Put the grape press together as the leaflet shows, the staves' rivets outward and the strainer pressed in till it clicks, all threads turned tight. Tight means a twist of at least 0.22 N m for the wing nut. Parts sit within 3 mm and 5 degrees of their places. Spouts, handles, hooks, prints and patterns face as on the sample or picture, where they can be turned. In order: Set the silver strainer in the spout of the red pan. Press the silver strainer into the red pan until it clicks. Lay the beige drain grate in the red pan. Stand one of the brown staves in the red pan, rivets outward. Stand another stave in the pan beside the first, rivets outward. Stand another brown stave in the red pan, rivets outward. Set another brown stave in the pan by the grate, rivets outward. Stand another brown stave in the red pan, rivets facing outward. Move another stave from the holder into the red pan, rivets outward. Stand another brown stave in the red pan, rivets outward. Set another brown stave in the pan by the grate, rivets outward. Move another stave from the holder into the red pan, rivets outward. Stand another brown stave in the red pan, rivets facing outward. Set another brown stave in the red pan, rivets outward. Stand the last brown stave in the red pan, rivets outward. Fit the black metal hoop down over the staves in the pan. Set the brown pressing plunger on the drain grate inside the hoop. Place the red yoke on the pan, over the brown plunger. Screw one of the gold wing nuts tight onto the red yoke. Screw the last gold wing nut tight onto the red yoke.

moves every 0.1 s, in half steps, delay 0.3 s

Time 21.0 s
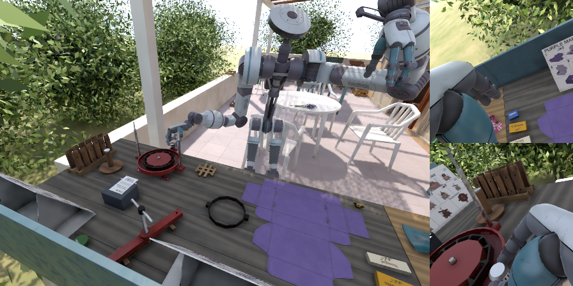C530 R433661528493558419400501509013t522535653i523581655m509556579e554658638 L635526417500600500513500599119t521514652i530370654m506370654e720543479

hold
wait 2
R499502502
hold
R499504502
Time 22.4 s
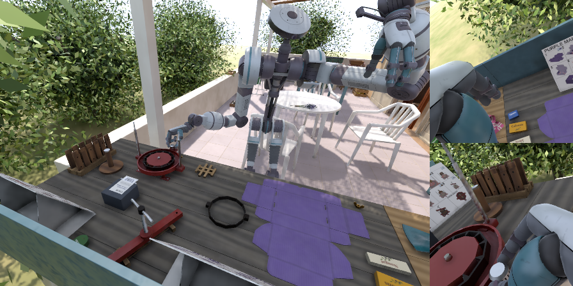C530 R433664528492557419400501510013t522535653i523581655m509556579e555658637 L635526417500600500513500599119t521514652i530370654m506370654e720543479

hold
hold
R500500500t501507498i501493498
Rt499500500i500499500
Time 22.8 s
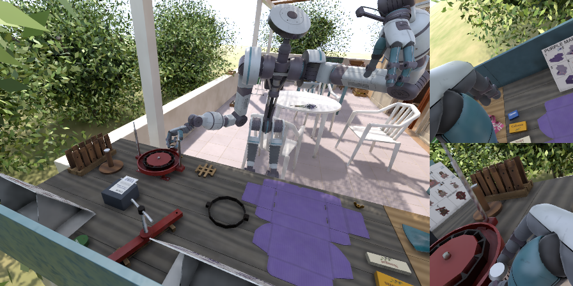C530 R433665528492557418400501510013t522535653i523581654m509556579e554657640 L635526417500600500513500599119t521514652i530370654m506370654e720543479

R500498500t500499500i500501500
hold
R498496499504498501500t500499500i500501500
R499494497510498500500i500501500
R499490497521500498500t500495500i499505500m500500501e464498507
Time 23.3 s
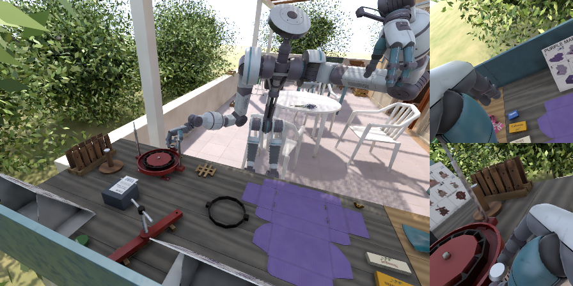C530 R433665528492557419400501510015t522533653i523582655m509556579e554657640 L635526417500600500513500599119t521514652i530370654m506370654e720543479

R501486496528500498500t500495500i499505500m500499506e439490518
R499482494534500497500m500498509e407478536
R498478492538500495500m500498509e379466541
R497476493541500494500m500500507e369462531
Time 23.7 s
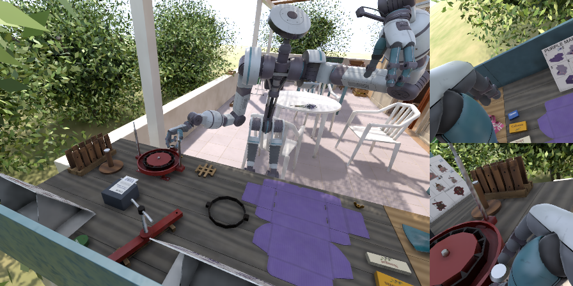C530 R433664528493566425400500510019t522531653i523585655m509556579e550657640 L635526417500600500513500599119t521514652i530370654m506370654e720543479

R497474493539498496500m500501505e380468505
R496474492541498497500m500500503e392478481
R491474492542498495500m500500502e394480463
R481482492541500494500e393476458
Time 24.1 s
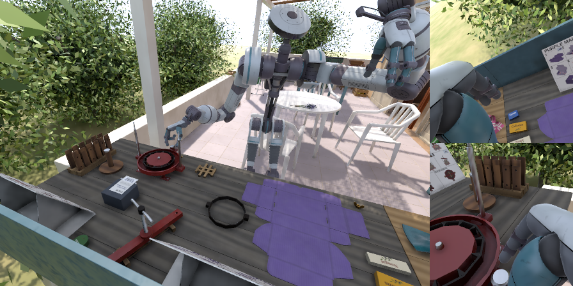C530 R433660528495583445401500510023t522528653i522588655m509554590e528651647 L635526418500600500513500599119t521514652i530370654m506370654e720543479

R470490494541500494500
R466498496541498494500
R468500493539498496500
R477506494534500497500
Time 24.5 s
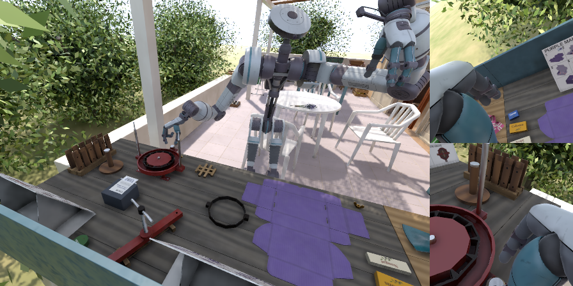C530 R431656527497596471401500510023t522528653i522588655m509554592e507647641 L635526417500600500513500599119t521514652i530370654m506370654e720543479

R489510495526500498500
R497516498514500497500
R500520500
R502522501t499500500
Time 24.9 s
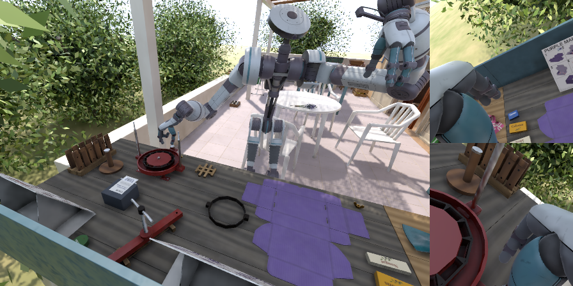C530 R425657528499600496400500510023t522528653i522588655m509554592e489641632 L635526417500600500513500599119t521514652i530370654m506370654e720543479

R501528503
R499528502
hold
Rt498498501
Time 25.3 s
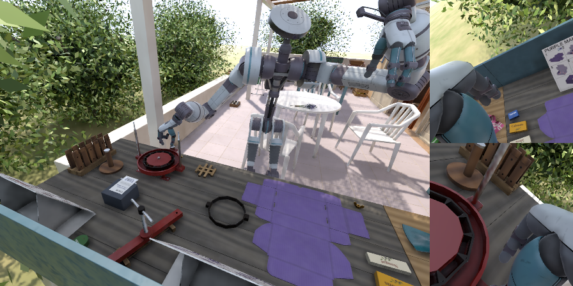C530 R425659527501600500400501510021t523529653i522588655m509554592e487640630 L635526418500600500513500599119t521514652i530370654m506370654e720543479

Rt497498501
R499524502t497495501i499502500
R499510502t497494501i499503500e498494511
R499492502t497493501
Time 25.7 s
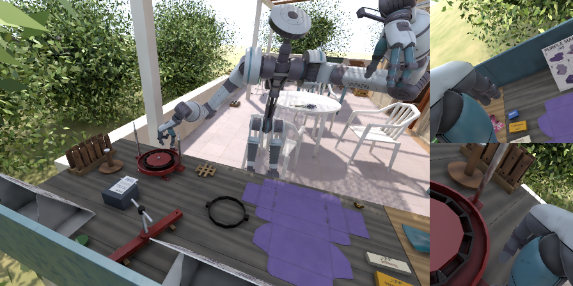C530 R425659527502600499400502510022t523529653i522588655m509554592e487640630 L636526417500600500513500599119t521514652i530370654m506370654e720543479

R500474500t497492501
R504460498t499497500
R517468493498500506500t501498500i500504500
R536482483495500511500t501496500i499507500
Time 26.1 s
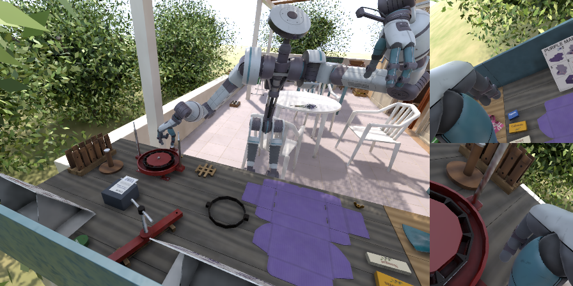C530 R425659528502600500401502510026t521525653i522591655m509554592e486640630 L635526417500600500513500599119t521514652i530370654m506370654e720543479

R558492469490502515500t501492500i499510500e520514499
R574492459487506518500t501490500i500511500e526522491
R586490453485508519500t500489500i500511500e531528480
R595488451483508517500t500488500i500511500e534532472
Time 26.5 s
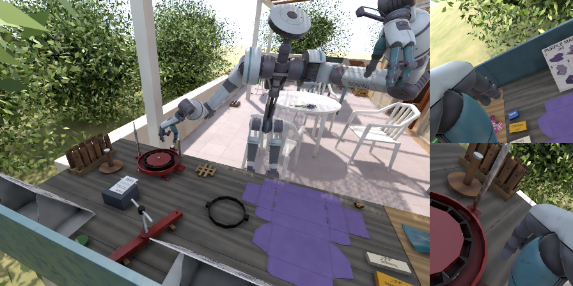C530 R429652525496600497401496510034t521520654i521596655m509554592e486640629 L635526417500600500513500599119t521514652i530370654m506370654e720543479

R597488448484508513500t500488500i500511500e533532459
R597490448486510510500t500488500i500511500e531532448
R594488446489510505500t500489500i500511500e552544429
R592490447493508500500t500489499i500511499e595564408
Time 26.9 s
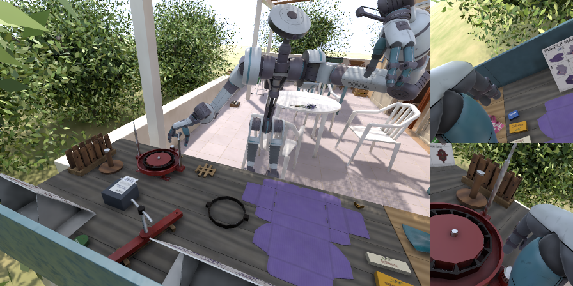C530 R447650515482597486403484517055t521507654i521610655m509554592e492645626 L635526417500600500513500599119t521514652i530370654m506370654e720543479

R592488444496508495500t501490498i501509498e632572390
R592488444498510492500t501493498i501506498e655564378
R585488447501508488500e664546375
R581496454503508485500e663528384
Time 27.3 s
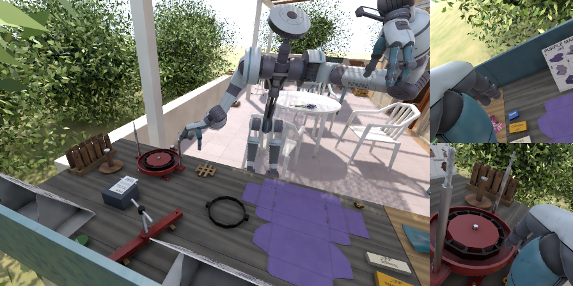C530 R467647504478596480405483524076t521492653i521625654m509554592e504655611 L634526417500600500513500599119t521514652i530370654m506370654e720543479

R566512461504508483500t500499500e633512410
R552526468505506486500e595502439
R531550480506504487500e560500476
R515566489506502487500e536502501
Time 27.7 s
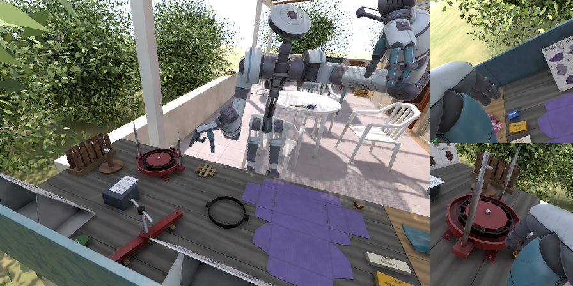C530 R485645494486597482405492530082t522487652i522625654m509554592e538665586 L635526417500600500513500599119t522514652i530370654m506370654e720543479

R506564495504500491500e505502518
R503550499e492504526
R499528502e494502520
Re500500507
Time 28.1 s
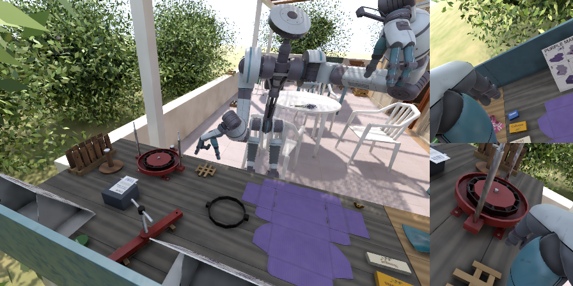C530 R491656490495599487405499533083t522486652i522625654m509554592e553665579 L635526417500600500513500599119t521514652i530370654m506370654e720543479

hold
hold
hold
R500500500m500500502
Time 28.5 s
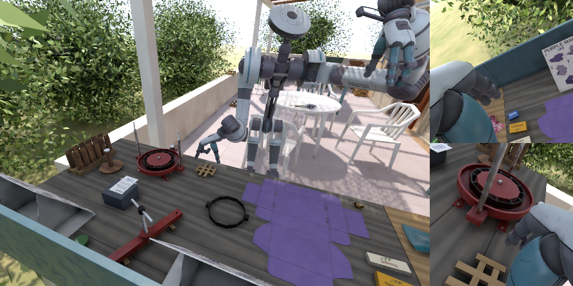C530 R491661490495599487405500532083t522486652i522625654m509554592e552666583 L635526417500600500513500599119t521514652i530370654m506370654e720543479

Ri502504499m499502514
Ri505504499m498515539
Ri507504499m497551556
Ri506503500m498566547
Rm499555522
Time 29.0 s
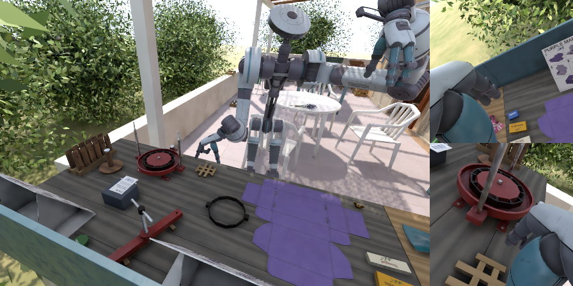C530 R491661490495599487405500532083t522486652i522626654m509554596e552666583 L635526417500600500513500599119t521514652i530370654m506370654e720543479

Rm500533504
Rm500515499
hold
hold
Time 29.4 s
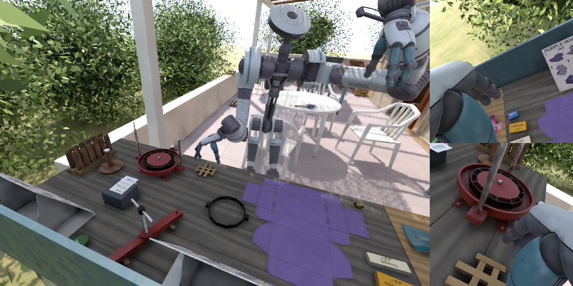C530 R491661490495599487405500532115t522486652i529628654m506615655e552666583 L635526417500600500513500599119t521514652i530370654m506370654e720543479

R497510501500502500500m500501500
R496520502500504500500
R496520502
hold
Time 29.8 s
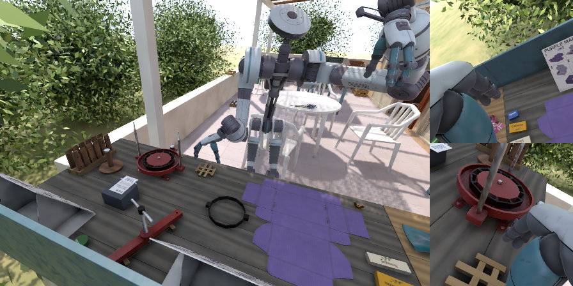C530 R491661490495599487405500532119t522486652i530630653m506630654e552666583 L635526417500600500513500599119t521514652i530370654m506370654e720543479

R500518500
R501540498e506500519
R502556501e492502529
R501556498t500505501i500496501m500499500e473502535
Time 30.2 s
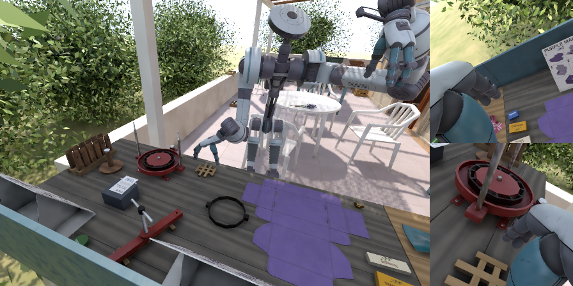C530 R491665490495599487406500534119t522486652i530630653m506630654e553666584 L635526417500600500513500599119t521514652i530370654m506370654e720543479

R499548502t500509501i500492501m500495500e474500531
R498534499t500509501i500492501m500492500e487498518
R500520500i500494500m500495500
Rt500501500i500500501m500495500
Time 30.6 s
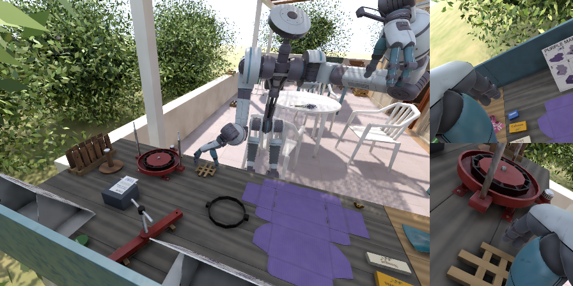C530 R491675490495599487406500534119t522487652i530629654m506630654e551666589 L635526417500600500513500599119t521514652i530370654m506370654e720543479

Rt499506502i500497501m500499501
Rt499515503i500491502m500495501
Rt500524503i500484502m500492501
Rt501529502i499482502m500490501
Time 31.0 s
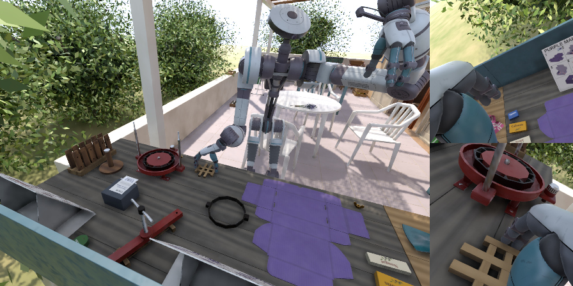C530 R491679490495599487406499534111t522492652i530624654m506625654e549666592 L635526417500600500513500599119t521514652i530370654m506370654e720543479

R500504500499500497500i499482502
Rt501527502
Rm499490501
Ri499481503
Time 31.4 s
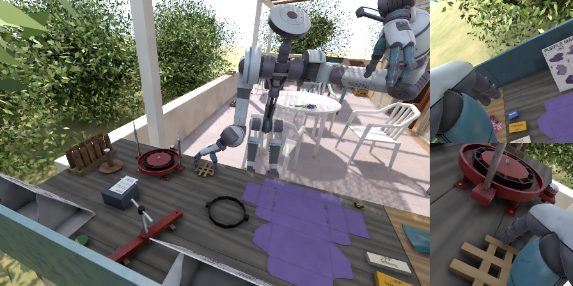C530 R491679490494599487406499534108t522495653i530623654m506624654e549666592 L635526417500600500513500599119t521514652i530370654m506370654e720543479

hold
R502490501
R502470501
R494440501
R485420507e473496469
R466420518e459496474
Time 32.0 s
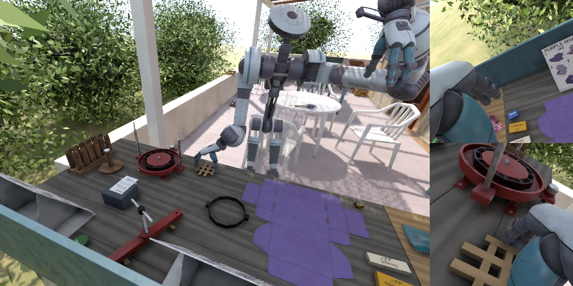C530 R491677490495599487406500534108t522495653i529623655m506624654e549666592 L635526417500600500513500599119t521514652i530370654m506370654e720543479

R445432527e462496481
R422448539500502500500e462496491
R408460546e453494501
R402468551502502501500e442494513
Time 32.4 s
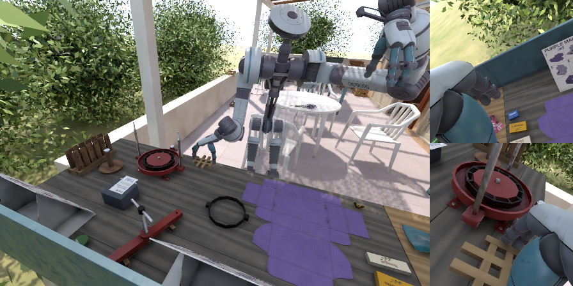C530 R488664492495599487406500534108t522495653i529623655m505624654e545666587 L635526417500600500513500599119t521514652i530370654m506370654e720543479

R399468552e439492514
R397466548e439488511
R395468539e435486506
R394466527e444484486
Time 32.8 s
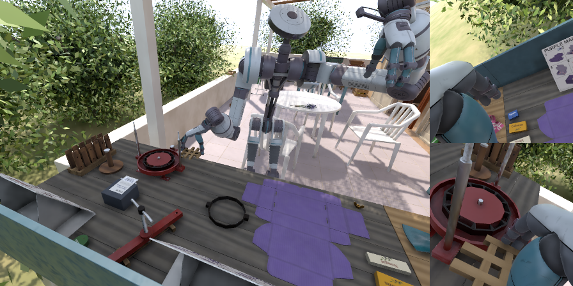C530 R467654502495599487406500535108t522495653i529623655m505624654e535665587 L635526417500600500513500599119t521514652i530370654m506370654e720543479

R393468514501502503500e462486457
R400468487e470484431
R412476461e478480409
R425478443e490478396
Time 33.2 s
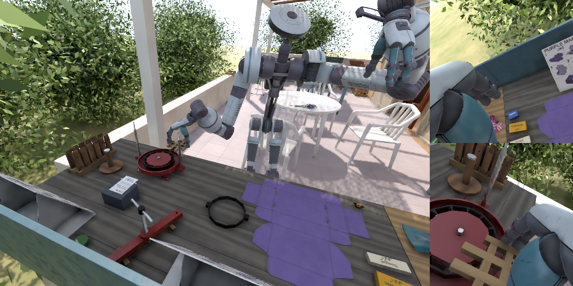C530 R445646509496599487406501535108t522495653i529623655m505624654e522662587 L635526418500600500513500599119t521514652i530370654m506370654e720543479

R437484437e496474400
R455504445e498482436
R471526461t500526501i500481502
R486544481501500503500
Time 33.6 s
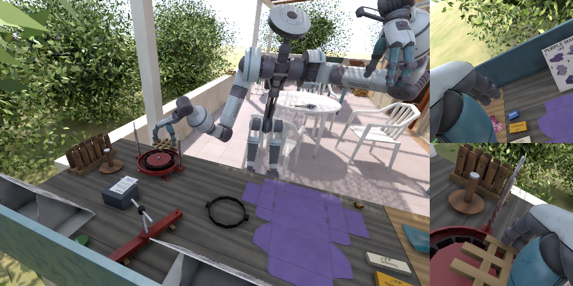C530 R427641501496599487407501536108t522495653i529623655m505624654e517658569 L635526417500600500513500599119t521514652i530370654m506370654e720543479

R496546492
R501532498
R503516499
R501502498
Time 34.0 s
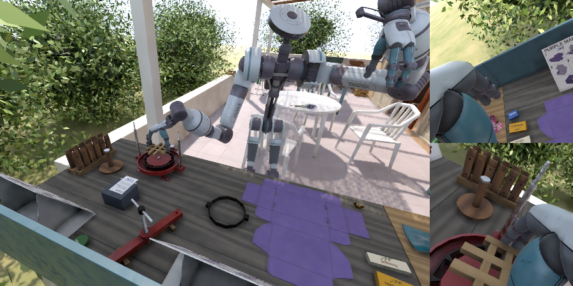C530 R421647494495599488407500536108t521494653i530622654m505623655e517656560 L635526417500600500513500599119t521514652i530370654m506370654e720543479

hold
Rt500525502i500484502m500492500
R500510500503502499500
R498522499504504498500t500524502
R498530499
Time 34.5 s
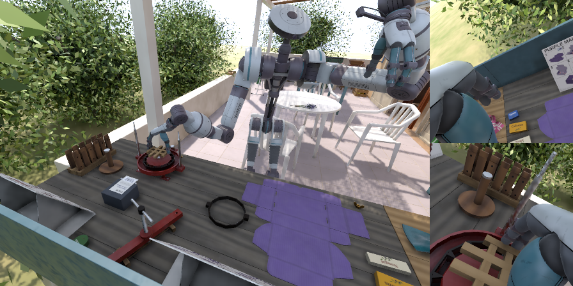C530 R421650494495599487407499536108t521494653i530622654m505623655e519657562 L635526417500600500513500599119t521514652i530370654m506370654e720543479

R500528500
R500526500
R500522500
R502524501
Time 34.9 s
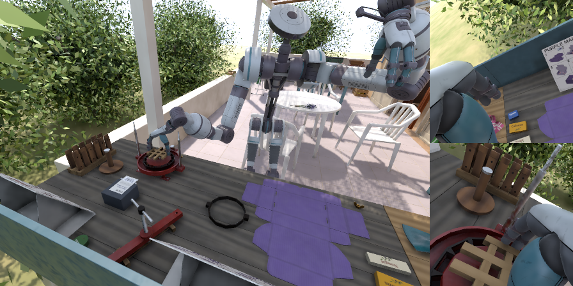C530 R421654494495599489407500537108t521494653i530622654m506623654e520657562 L635526417500600500513500599119t521514652i530370654m506370654e720543479

R502524501
R500516500
hold
hold
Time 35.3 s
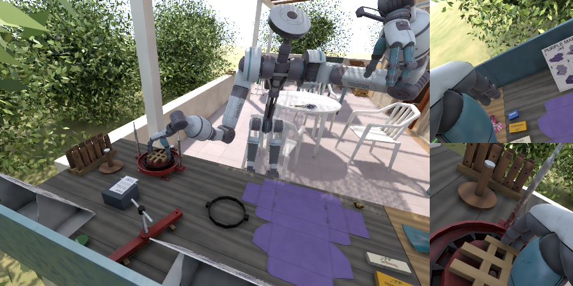C530 R421659494495599489407500537108t521494653i530622654m506623654e522658563 L635526417500600500513500599119t521514652i530370654m506370654e720543479

Rt500515502i500490502m500495501
Rt500504500i500498500m500499500
R500498500t500499500i500501500m500501500
hold
R500496500i500501500m500501500
